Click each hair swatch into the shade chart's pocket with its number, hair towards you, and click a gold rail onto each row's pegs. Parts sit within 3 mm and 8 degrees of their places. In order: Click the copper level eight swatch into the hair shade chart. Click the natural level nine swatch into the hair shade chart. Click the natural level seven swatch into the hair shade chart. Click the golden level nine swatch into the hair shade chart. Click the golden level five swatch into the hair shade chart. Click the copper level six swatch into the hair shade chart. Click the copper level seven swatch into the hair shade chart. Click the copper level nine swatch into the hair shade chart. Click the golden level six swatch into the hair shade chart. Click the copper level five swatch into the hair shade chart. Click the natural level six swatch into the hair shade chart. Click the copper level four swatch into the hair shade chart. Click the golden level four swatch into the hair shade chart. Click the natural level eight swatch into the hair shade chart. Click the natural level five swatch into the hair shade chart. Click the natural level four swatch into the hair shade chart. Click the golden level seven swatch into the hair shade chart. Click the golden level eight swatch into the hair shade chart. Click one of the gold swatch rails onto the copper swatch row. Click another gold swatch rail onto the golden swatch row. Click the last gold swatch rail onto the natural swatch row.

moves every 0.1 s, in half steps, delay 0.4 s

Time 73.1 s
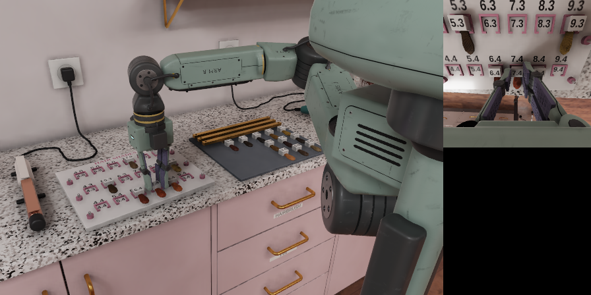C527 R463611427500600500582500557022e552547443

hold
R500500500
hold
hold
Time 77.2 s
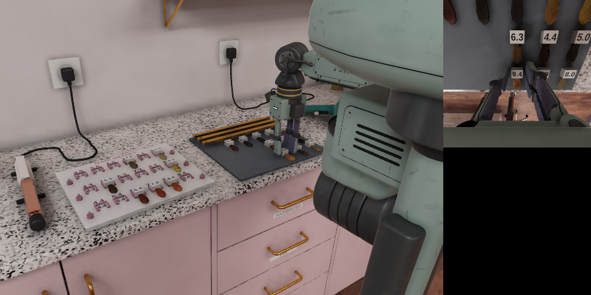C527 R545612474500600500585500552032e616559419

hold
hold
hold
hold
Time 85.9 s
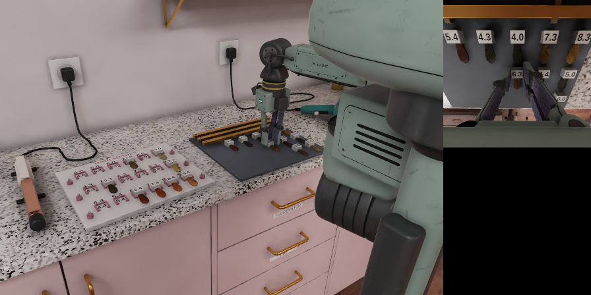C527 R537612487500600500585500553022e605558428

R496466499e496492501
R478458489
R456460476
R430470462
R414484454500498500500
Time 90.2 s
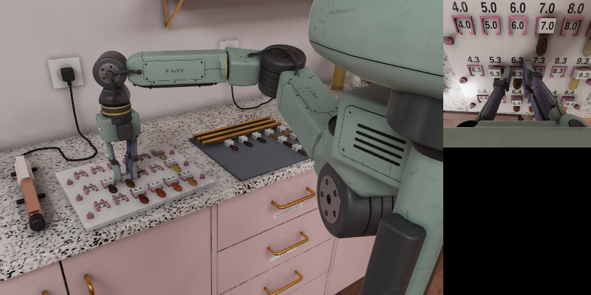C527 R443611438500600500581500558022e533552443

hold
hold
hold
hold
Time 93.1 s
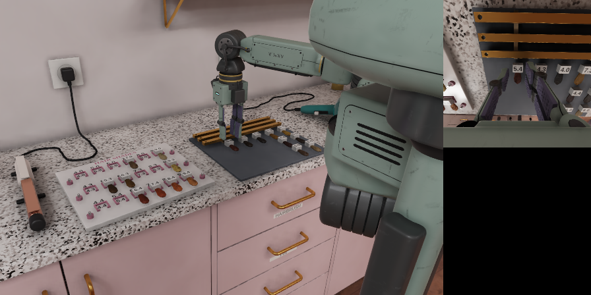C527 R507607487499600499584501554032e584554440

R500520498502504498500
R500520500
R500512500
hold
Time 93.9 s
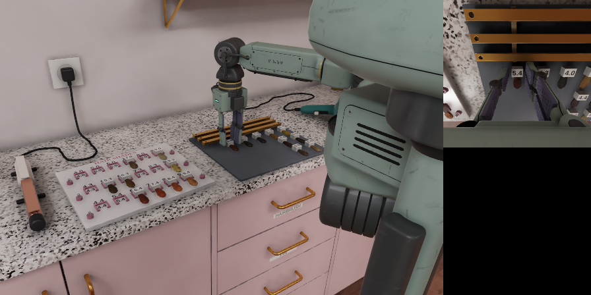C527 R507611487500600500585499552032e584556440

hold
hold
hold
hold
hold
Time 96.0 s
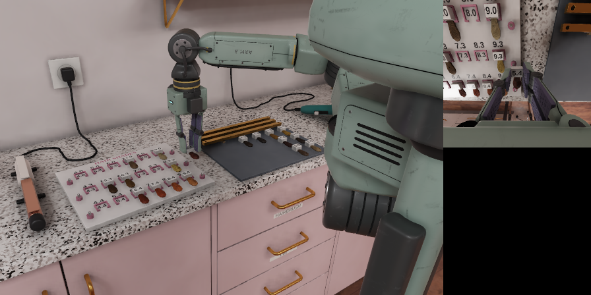C527 R481602456500600501584500554021e568546442

R430502419498498500500
R432504420
R442508430500498502500
R451514444
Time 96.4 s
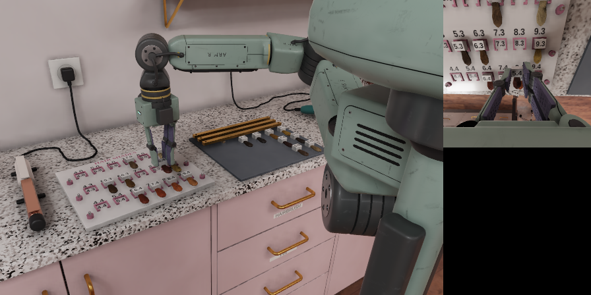C527 R465602438500600501584499555021e553545443

R472518469500498502500
R487522485
R497516495
hold
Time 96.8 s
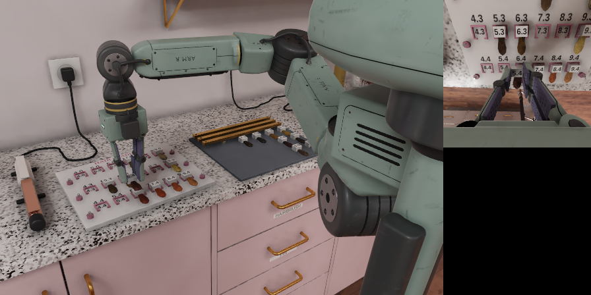C527 R449603420501600500583499556021e537543441

hold
hold
R500510500
R500518500
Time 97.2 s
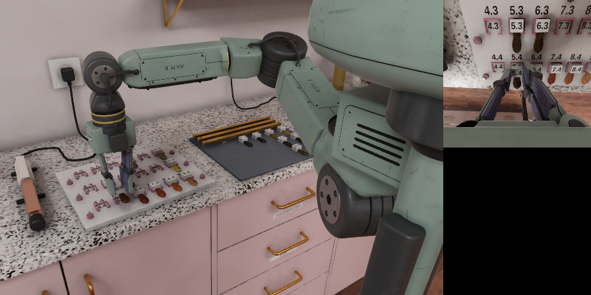C527 R445606415500600500582500557021e532545440

R500522500
R500520500
R500522498
R500524500
R500524500
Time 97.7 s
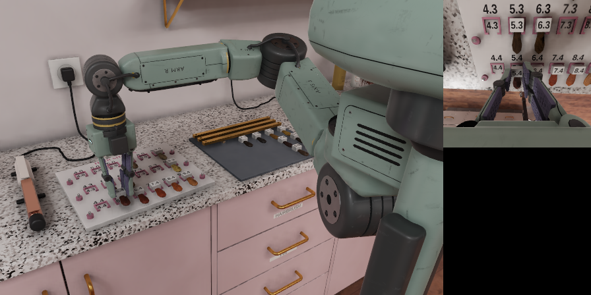C527 R445608415500600500582500557021e532546441

hold
R500512500
R500502500500500500508
R500500500
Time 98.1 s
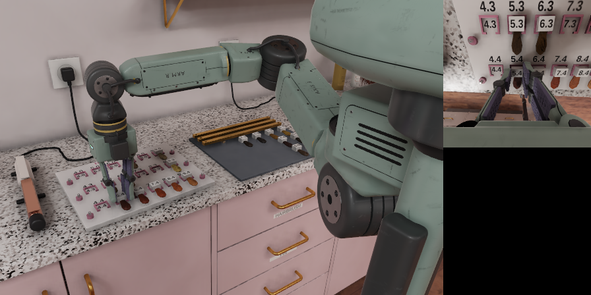C527 R445611415500600500582500557021e532547441

R500498500
R500496500
R500494500500500500510
R500492500500500500506
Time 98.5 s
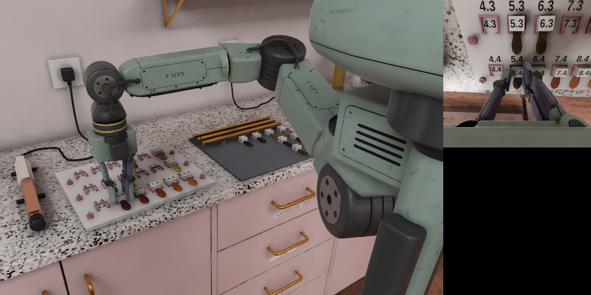C527 R445611415500600500582500557022e532547441

hold
hold
hold
hold
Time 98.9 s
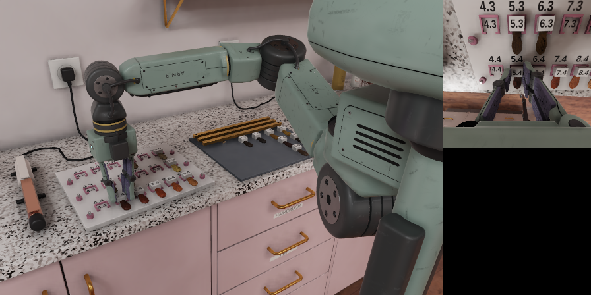C527 R445610415500600500582500557025e532546441

R500486500
R503470503500500500504
R525464516
R550472532500502500500
R574484545
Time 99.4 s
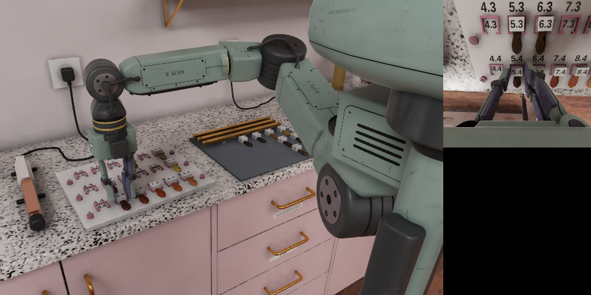C527 R445610415500600500582500557028e532546441

R585492551
R590496555e597510507
R590498555
R588502554
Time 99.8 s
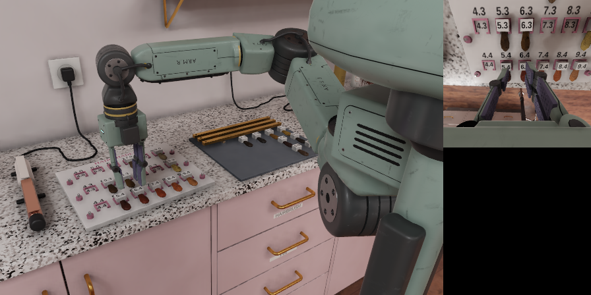C527 R453603419500600501583500556032e538543441

R592500555500502498500
R592500555
R592500555
R591502553
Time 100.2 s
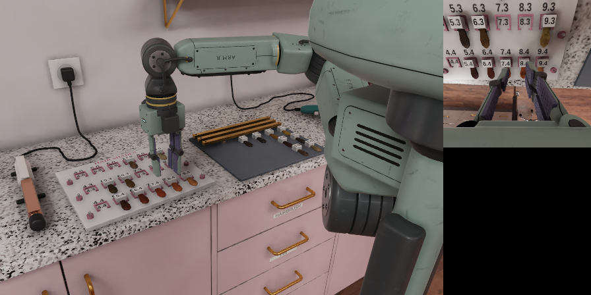C527 R471602431499600500583500556032e559544442

R592500555498502500500
R590500555
R590500555
R590500555
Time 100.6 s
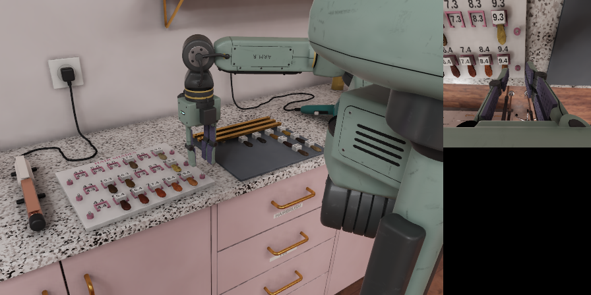C527 R491602442500600501583500555032e579546439

R590500555500502498500e561516466
R592502555e556522467
R590500555
R588500554
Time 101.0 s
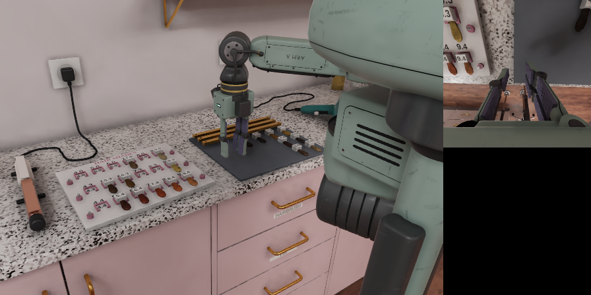C527 R510602453499600500584501555032e596550432

R592500555
R593504553502502498500
R589506552
R576512545
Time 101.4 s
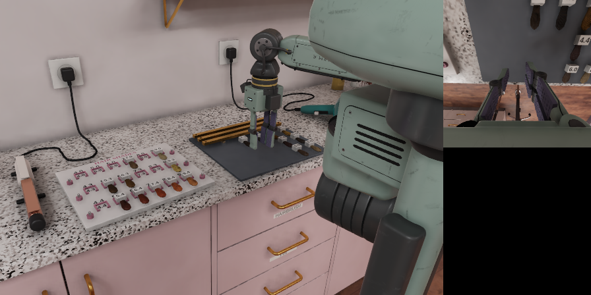C527 R527602463500600499584501554032e608554425

R559518538
R536522522
R516522510500502500500
R503514503
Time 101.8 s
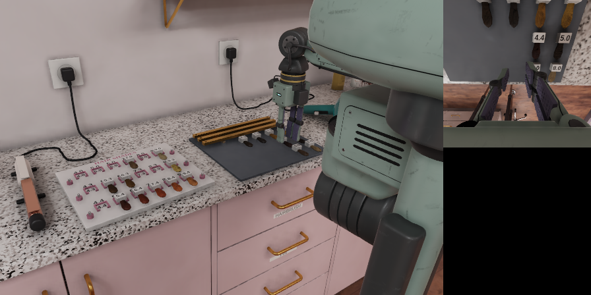C527 R549603476500600500585500553032e616556419

hold
hold
R500500500
R500502500
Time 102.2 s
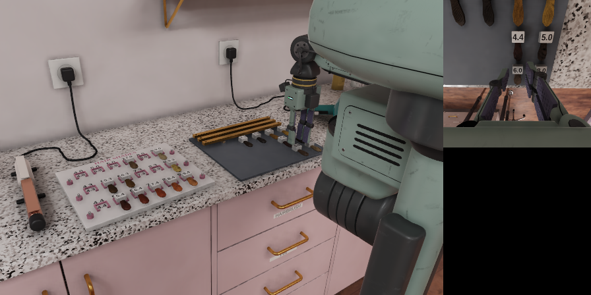C527 R556608480500600500585500553032e618559417

R500512500
R500520498
R502520498
R502512500
hold
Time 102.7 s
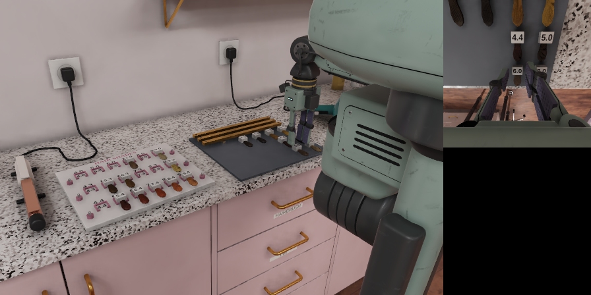C527 R556608480500600500585500553032e618559417

hold
R500500500500500500480
hold
hold
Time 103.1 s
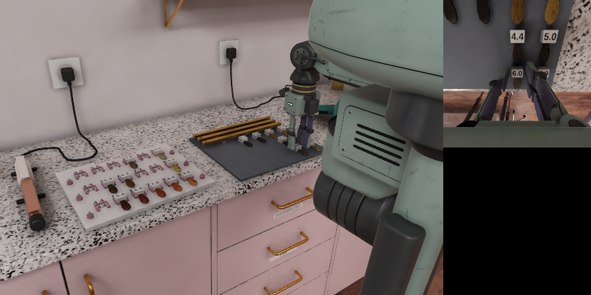C527 R556611480500600500585500553032e619561417

hold
hold
hold
hold
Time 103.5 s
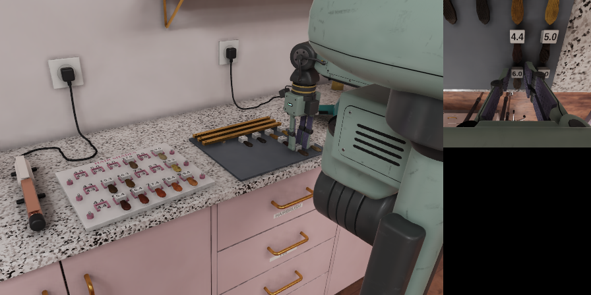C527 R556612480500600500585500553025e619561417

hold
hold
hold
R500484500
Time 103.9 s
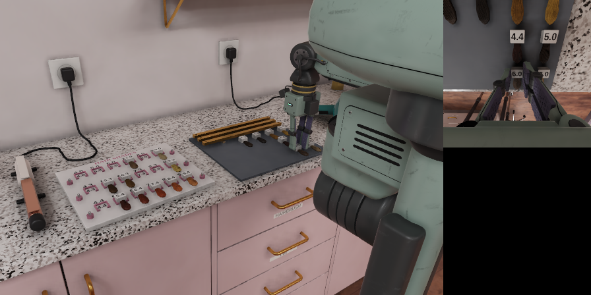C527 R556612480500600500585500553021e619561417

R496466499
R477456495
R453458490
R426470484500498498500
R404482479
R394494477500498500500
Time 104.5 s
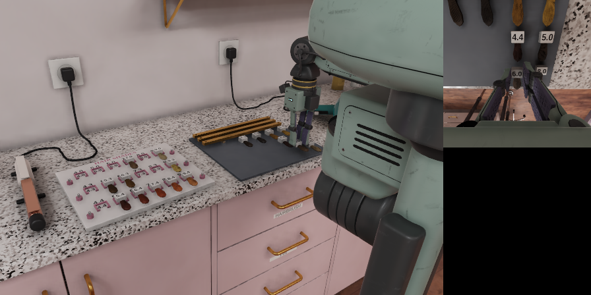C527 R555607480500600500585500552021e619559417

R392498478
R396500477500498502500
R394500477
R394500477e429498542
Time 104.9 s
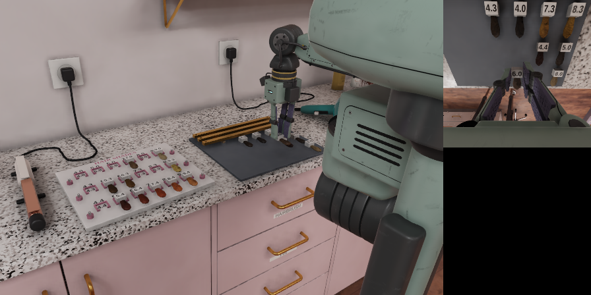C527 R538602476501600500585499553021e612554422

R394500477500498500500
R394500477
R394500477
R396500477
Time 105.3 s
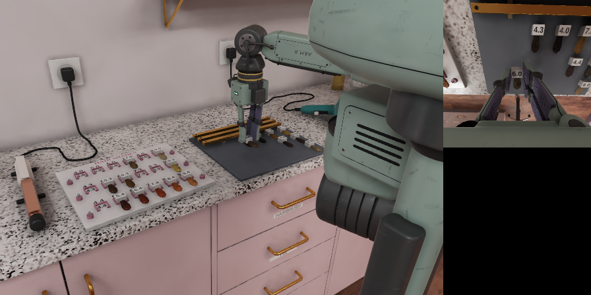C527 R517601472501600500584500554021e599552431

R393500476500498502500
R394500477
R396500477
R396500477502498500500
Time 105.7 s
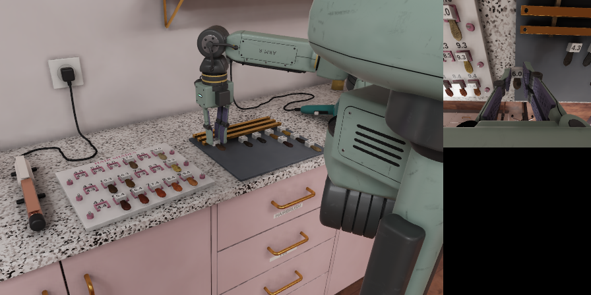C527 R494601467501600500584499555021e582551439

R394500477
R396500477
R394500477
R396502477502498502500
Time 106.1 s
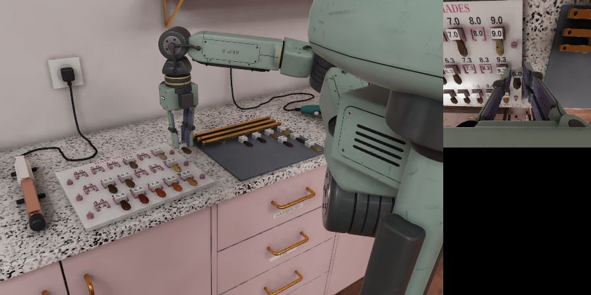C527 R472601462501600499583500556021e562550444

R396504477
R412510483
R429514487502498500500
R459520493
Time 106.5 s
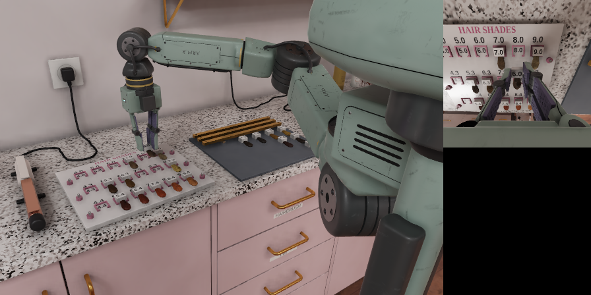C527 R453601458501600500583499556021e541550443

R480522496
R494516499
hold
R500500500
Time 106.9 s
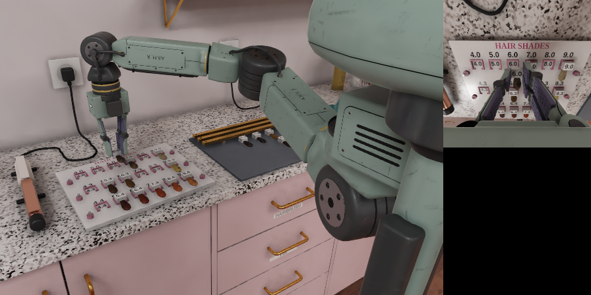C527 R433603454501600500582499558021e522552439

hold
hold
hold
R502510500
R502520500498500502500
